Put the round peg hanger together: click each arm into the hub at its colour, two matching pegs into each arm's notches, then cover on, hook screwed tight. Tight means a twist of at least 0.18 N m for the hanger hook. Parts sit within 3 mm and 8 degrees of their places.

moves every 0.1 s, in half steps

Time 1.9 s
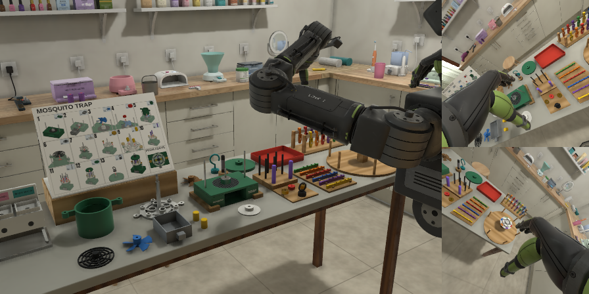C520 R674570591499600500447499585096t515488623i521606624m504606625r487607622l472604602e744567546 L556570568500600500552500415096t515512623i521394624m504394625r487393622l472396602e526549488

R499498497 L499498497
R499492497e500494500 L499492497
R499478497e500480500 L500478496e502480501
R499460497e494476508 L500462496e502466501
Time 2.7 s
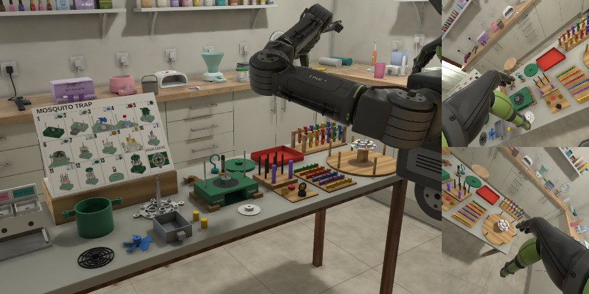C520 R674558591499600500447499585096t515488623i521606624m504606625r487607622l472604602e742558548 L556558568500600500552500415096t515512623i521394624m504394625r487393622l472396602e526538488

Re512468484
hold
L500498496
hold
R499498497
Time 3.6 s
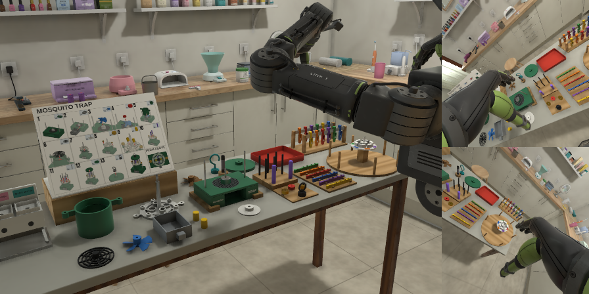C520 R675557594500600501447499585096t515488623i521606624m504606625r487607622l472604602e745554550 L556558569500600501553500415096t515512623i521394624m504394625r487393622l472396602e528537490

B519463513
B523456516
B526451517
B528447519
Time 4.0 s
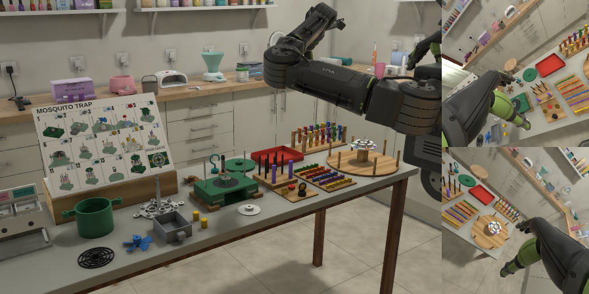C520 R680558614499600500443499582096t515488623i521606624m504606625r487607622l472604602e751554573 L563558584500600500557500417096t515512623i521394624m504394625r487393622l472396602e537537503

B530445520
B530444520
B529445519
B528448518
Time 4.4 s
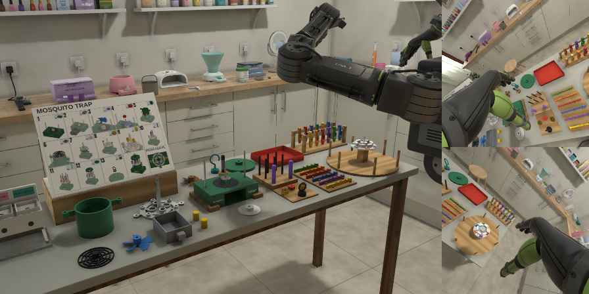C520 R684558640499600500438500578096t515488623i521606624m504606625r487607622l472604602e758554603 L569558604500600500561500421096t515512623i521394624m504394625r487393622l472396602e548537520

B525453517
B521459515
B517467512
B513476508
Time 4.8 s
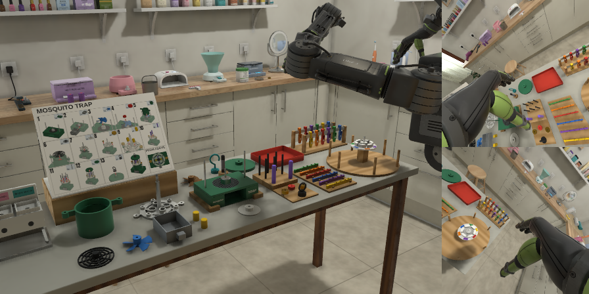C520 R686558660499600500435500576096t515488623i521606624m504606625r487607622l472604602e762554626 L573558618500600500565500424096t515512623i521394624m504394625r487393622l472396602e555537533

B508485505
hold
hold
B500500500
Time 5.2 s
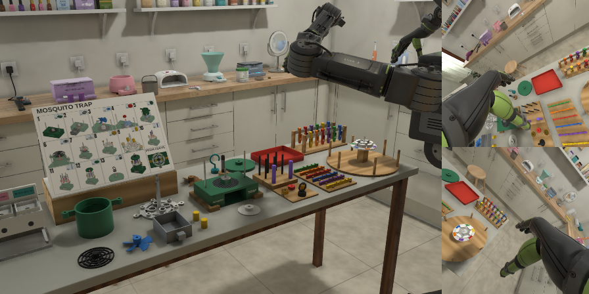C520 R686558663499600500434499575096t515488623i521606624m504606625r487607622l472604602e762554631 L573558621500600500565500424096t515512623i521394624m504394625r487393622l472396602e556537536

hold
Ri501500500r500489501l500498501
Ri502500500m501500500r500458494l502476507
Ri502500500m502500500r502437467l506446496
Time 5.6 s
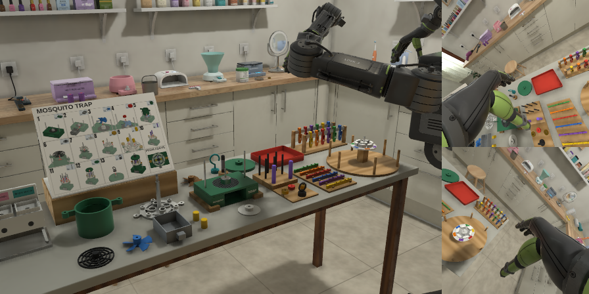C520 R686558664499600500434500575096t515488623i522605624m504606625r487590622l472597606e762554631 L574558621500600500566500424096t515512623i521394624m504394625r487393622l472396602e557537537

Rm502500500r503450448l507439468
Rl505462455
Rl501489465
Rl500500486
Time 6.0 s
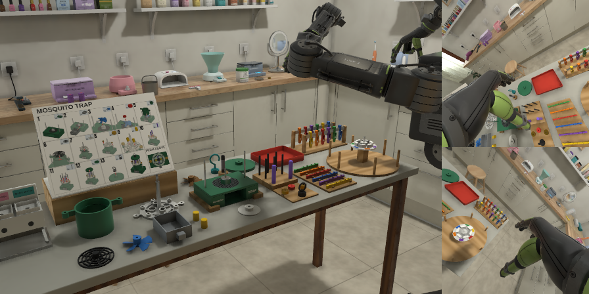C520 R686557664499600500434499575096t515488623i523606624m506606625r490540571l479538566e762554631 L573558621500600500566500424096t515512623i521394624m504394625r487393622l472396602e557537537

Rt500501500i501499500m500499500r500500495l500501494
R492498494t500512501i500485501m500488500 L498498489
R478498489500502500500i500485501 L494498474500502500500
R449498482t500514501i500487500m500488500 L484498447500504500500
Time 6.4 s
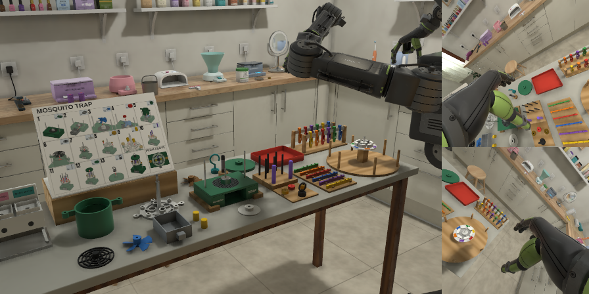C520 R684558663499600500434499575083t515497624i523593625m506597625r490540567l478539560e758558634 L573558619500600500565500424096t515512623i521394624m504394625r487393622l472396602e556537535

R419498472500504500500t500512500i500489500m500488500e409520560 L473498420500508500500
R397496466501506498500t500513500i500488500m500488500e404494557 L468500397501510498500
R386496461501506498500t500513500i500488500m500488500e402470549 L467500384501510498500
R380498459500506500500t500512500i500488500m500488500e402460541 L466498378498510499500
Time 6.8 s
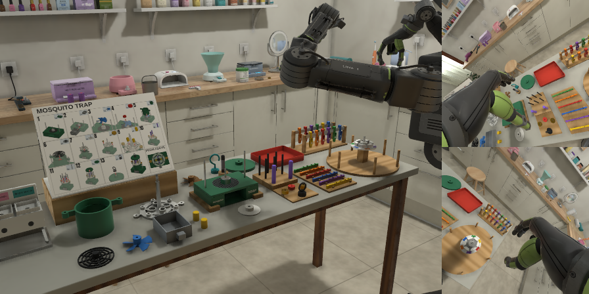C520 R663558657500600500437500578053t515512624i523579625m506582625r490540566l478539560e737558647 L567558599500600501560501420096t515512623i521394624m504394625r487393622l472396602e549541515

R383498461502508501500t500510500i500488500m500488500 L466496378498510499500
R382498463502508501500t500509500i500488500m500488500e407438520 L467498377498512499500
R380500462500506500500t500509500i500495500m500488500e418418508 L466498378498512499500
R382498463500506500500t500510500i500495500m500495500e410424500 L466498378500512500500
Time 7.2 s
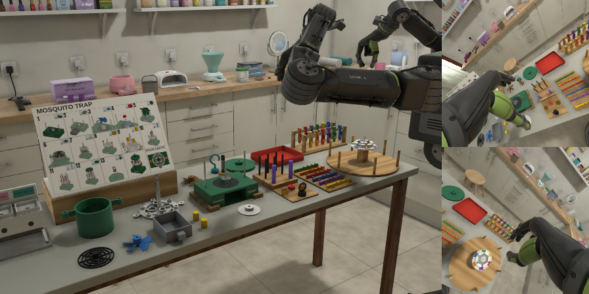C520 R637557649500600500441500581027t515524625i523565625m506567626r490540566l478539560e716545651 L559558573500600501553501415096t515512623i521394624m504394625r487393622l472396602e548545488

R382500463499506502500t500504500m500495500e395442492 L466500378500510500500
R382498463500506503500t500504500e386460485 L468498379498510499500
R383500464500506503500t501509497i500495498m500494498r500501499l500500499e383476479 L469498380498512499500
R393516468500506503500t500502499i500498499m500498499 L468498382498512499500
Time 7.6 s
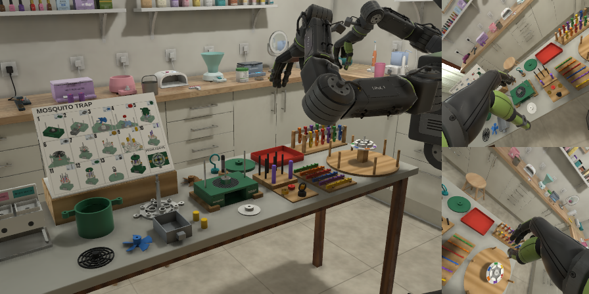C520 R611558641501600500445500584015t515532624i524561625m506562625r490540566l478539560e692535648 L551559546500600501546501411096t515512623i521394624m504394625r487393622l472396602e558550459

R406538473500506503500t500499500i500501500m500501500 L468498382500510500500
R425568479500504500500m500502501r500500501l501500500 L470508383500510500500
R444594482500502500500 L471522389498510499500e582514421
R462604488499502502500e465552495 L477542408497510500500e574516437
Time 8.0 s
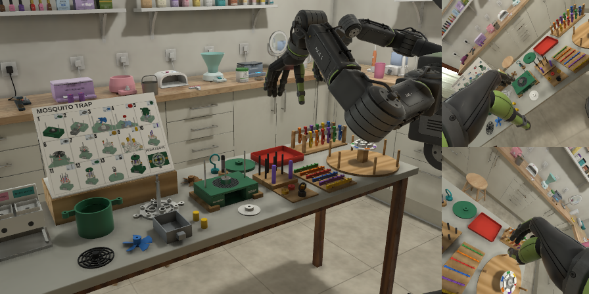C520 R593571636501600501448500585016t515531624i524562625m506562625r490540566l479539559e676540644 L543561521501600501539501408096t515512623i521394624m504394625r487393622l472396602e575552439

R475598494e480544498 L484560432499508502500
R481590496500502503500 L491572457
R488592496 L495580472500502500500
R491588496 L499566484
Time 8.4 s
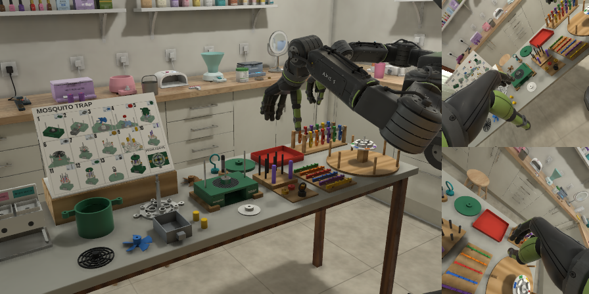C520 R588592635500600500449500586016t515531624i524562625m506562625r490540566l479539559e672550644 L540577510500600501536501407096t515512623i521394624m504394625r487393622l472396602e588555430

R493586495 L502548494
R495586497 L503526500
R497588498
R498588499
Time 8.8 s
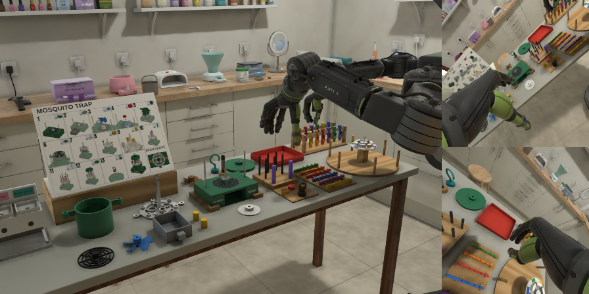C520 R586612634500600500449500586016t515531624i524562625m506562625r490540566l479539559e671561643 L540584509500600501536501407096t515512623i521394624m504394625r487393622l472396602e591555429

R498586499
R501586498
R501588498
R501588498
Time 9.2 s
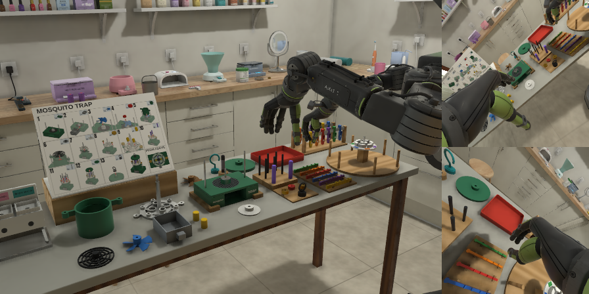C520 R586631634500600500449500586016t515531624i524562625m506562625r490540566l479539559e670572640 L540584509500600501536501407096t515512623i521394624m504394625r487393622l472396602e591555429

R503584500e494540484
R504570501e495530487
R502548501
R503528500
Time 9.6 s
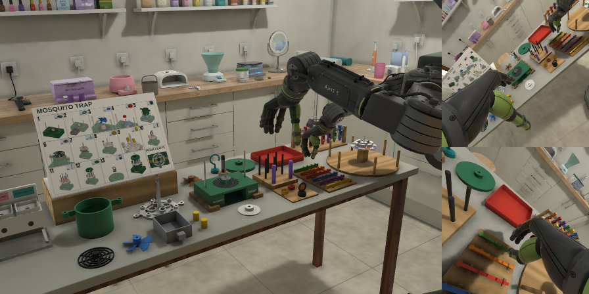C520 R585647634500600500449500586016t515531624i524562625m506562625r490540566l479539559e669580637 L540584509500600501536501407096t515512623i521394624m504394625r487393622l472396602e591555429

hold
hold
hold
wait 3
R504496501 L506496499
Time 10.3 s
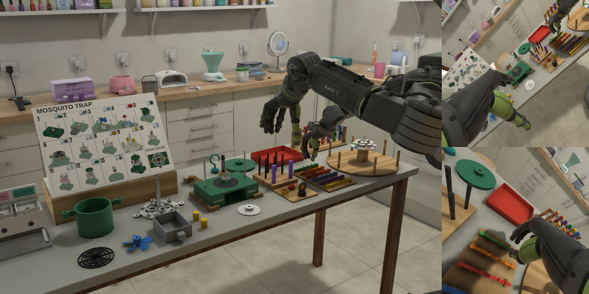C520 R585648634500600500449500586016t515531624i524562625m506562625r490540566l479539559e670581637 L540584509500600501536501407096t515512623i521394624m504394625r487393622l472396602e591555429

hold
R504496501
hold
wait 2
R501500498
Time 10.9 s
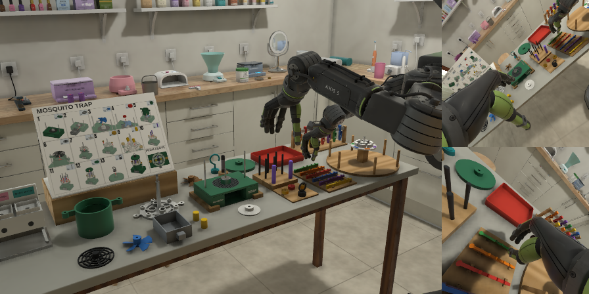C520 R586648634500600500450500586016t515531624i524562625m506562625r490540566l479539559e670580637 L540584509500600501536501407096t515512623i521394624m504394625r487393622l472396602e592555429

R501502498
R501504498
R501506498
R501508498
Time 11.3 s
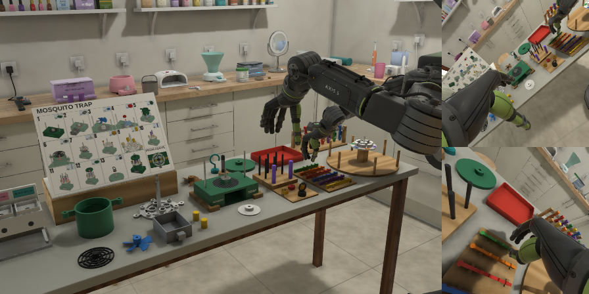C520 R585649634500600500449500586016t515531624i524562625m506562625r490540566l479539559e670581637 L540584509500600501536501407096t515512623i521394624m504394625r487393622l472396602e592555429

R501510498
R501508498
R501508498498500499500
R501508498
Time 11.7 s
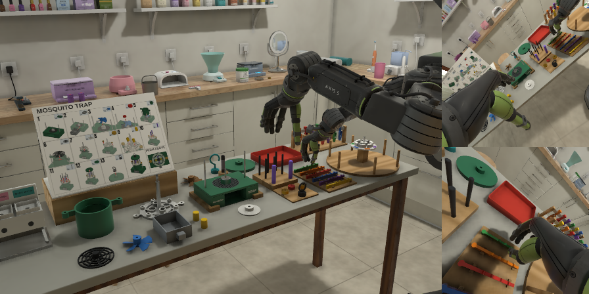C520 R585651633501600500450500586016t515531624i524562625m506562625r490540566l479539559e669582636 L540584509500600501536501407096t515512623i521394624m504394625r487393622l472396602e591555429

R501508498
R501508498
R501508498
R503508500
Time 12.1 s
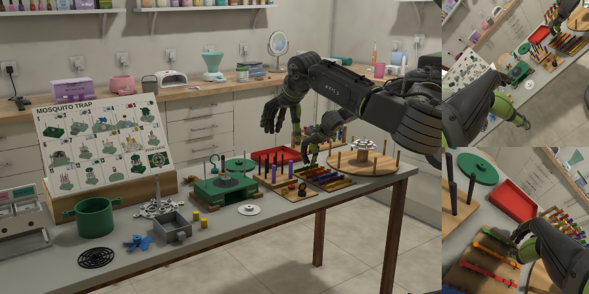C520 R585653633501600499450501586016t515531624i524562625m506562625r490540566l479539559e669584635 L540584509500600501536501407096t515512623i521394624m504394625r487393622l472396602e591555429

R502510501
R502510501
R503508500
R503508500
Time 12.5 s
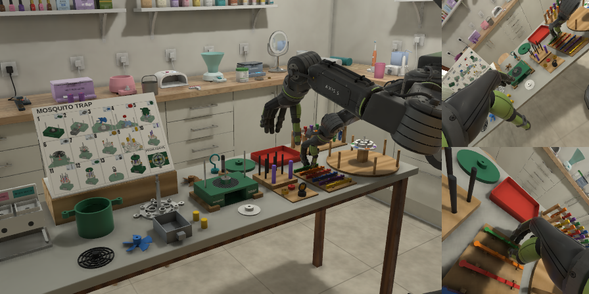C520 R585656633501600500450501586016t515531624i524562625m506562625r490540566l479539559e668585634 L540584509500600501536501407096t515512623i521394624m504394625r487393622l472396602e591555429

R503508500
R503508500
R503508500
R503498500
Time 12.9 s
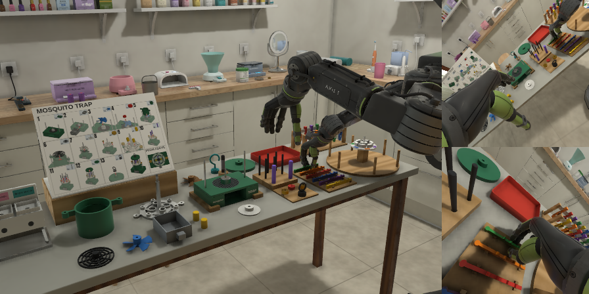C520 R585657633500600500450500586016t515531624i523562625m506562625r490540566l479539559e668586634 L540583509500600501536501407096t515512623i521394624m504394625r487393622l472396602e591555429

Rt500501500
hold
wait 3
R503496500
Rt500504500i500496500m500495500
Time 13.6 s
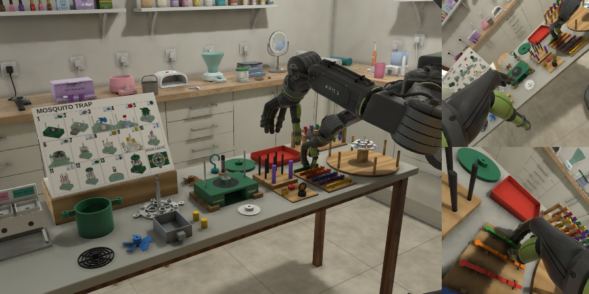C520 R585657633501600500450501586015t515532624i523562625m506562625r490540566l479539559e669586634 L540584509500600501536501407096t515512623i521394624m504394625r487393622l472396602e591555429

hold
Rt500504500i500496500m500495500
Rt500504500i500496500m500495500
Ri500496500m500495500
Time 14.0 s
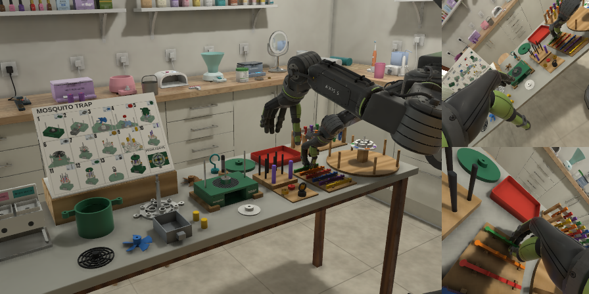C520 R585657633501600500450501586005t515537624i524557625m506556626r490540566l479539559e669586634 L540584509500600501536501407096t515512623i521394624m504394625r487393622l472396602e591555429

Rt500504500i500496500m500500499
Rt500499500i500495500m500500499
R503498500t500504499i500499500m500496499r500500499
Rt500508497i499497498m500494498r500500497l500500498
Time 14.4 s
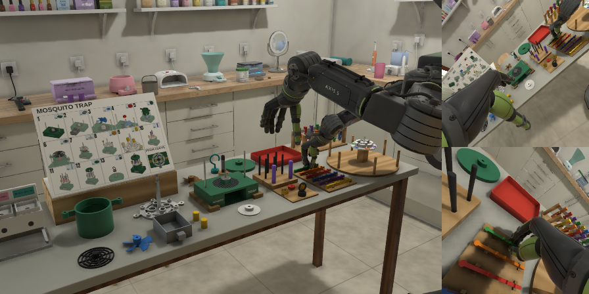C520 R585657633501600500450501586004t515537624i524555626m506555626r490540566l479539559e669586634 L540584509500600501536501407096t515512623i521394624m504394625r487393622l472396602e591555429

Rt501512496i498496497m500493497l500500497
Rr500500497
Ri499495498m499493497r500500497l501501497
Rr500500497
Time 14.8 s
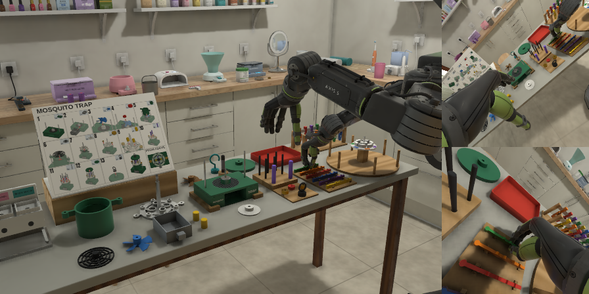C520 R585657633501600500450501586002t515538624i523555625m506555625r490540562l479540555e669586634 L540584509500600501536501407096t515512623i521394624m504394625r487393622l472396602e592555429

Rr500500497l501501498
Rr500500497l500500498
R503494500
R503482500r499501497l500500498
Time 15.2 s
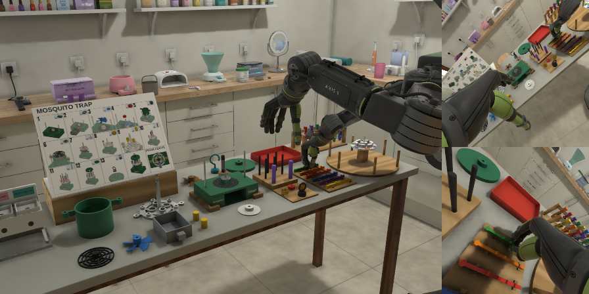C520 R585656633501600500450501586002t515538624i523555625m506555626r491540559l479540553e669586634 L540584509500600501536501407096t515512623i521394624m504394625r487393622l472396602e592555429

R503462500
R504430501499498502500
R508402506500492500500r500501499l500501499e514450529
R518390513500474500500e536436543
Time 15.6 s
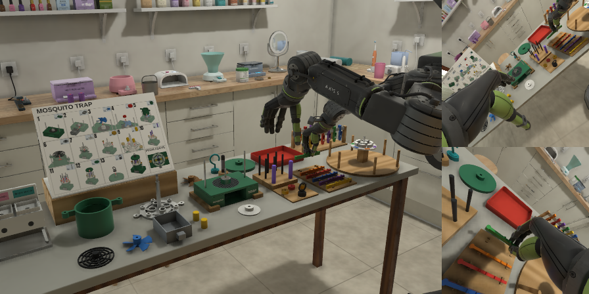C520 R586640634500600500445500584002t516538624i523555625m506554625r490541557l479541552e671579638 L540584509500600501536501407096t515512623i521394624m504394625r487393622l472396602e592555429

R531396522500454500500e560434550
R551424536498428499500r500501499l500501499e597442554
R563454542497408500500e616446547
R560478540499414502500e600456531
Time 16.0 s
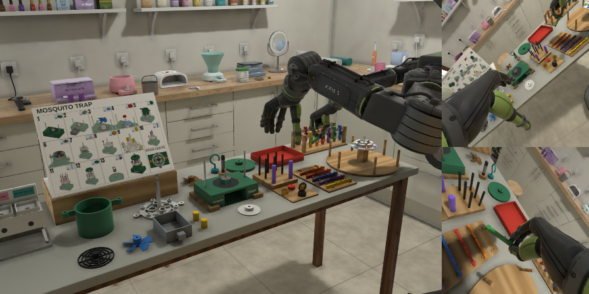C520 R597626641501600500410501543002t516538624i523555625m506554625r490542556l478542551e690566649 L540583510500600501536501407096t515512623i521394624m504394625r487393622l472396602e592555429

R549492532499428502500e572472516
R542500527497436500500e550486508
R538500529499440502500e545492505
R540500530499440502500
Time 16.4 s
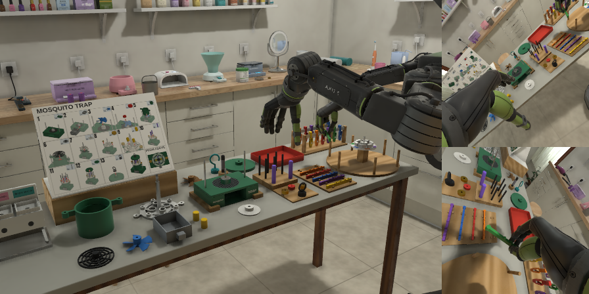C520 R605626647500600500400500497002t516538624i523555625m506554625r490542556l478542551e703562652 L540584509500600501536501407096t515512623i521394624m504394625r487393622l472396602e592555429

R541498529499440502500
R542498527499440502500e518538495
R545500529500432500500e504558491
R552502534500420500500e484558488
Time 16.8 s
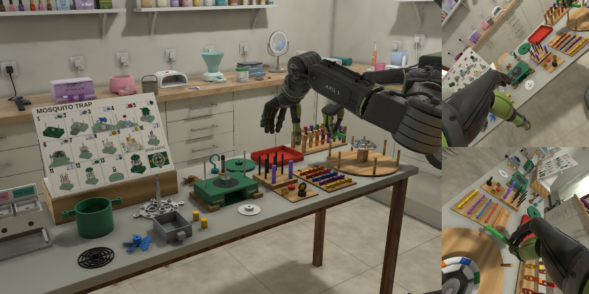C520 R614626654500600500413500451002t516538624i523555625m506554625r490542556l478542551e706569651 L540584509500600501536501407096t515512623i521394624m504394625r487393622l472396602e592555429

R555504536500414500500e466542489
R552512534499422502500e459518493
R542520524498438499500
R524524514501464498500
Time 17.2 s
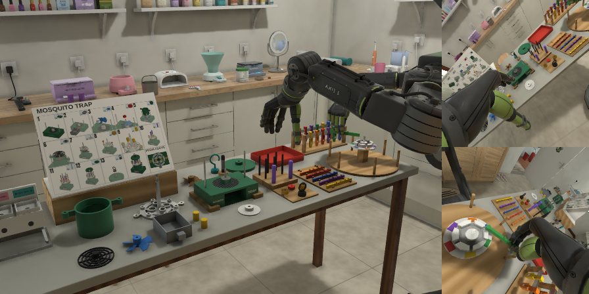C520 R623629660499600499448499415002t516538624i523555625m506554625r490542556l478542551e699575649 L540584510500600501536501407096t515512623i521394624m504394625r487393622l472396602e591555429

R511524505501486498500
hold
R503504500
hold
